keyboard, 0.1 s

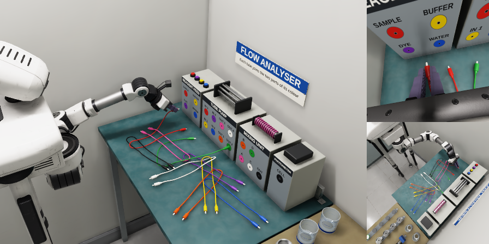R -44 931 1397, 60 71 35, 51 0 -86, 10. Base. Camera 1028, 0 58 81, 100 0 0

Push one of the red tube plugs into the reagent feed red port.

> a2 r10 w14 x10
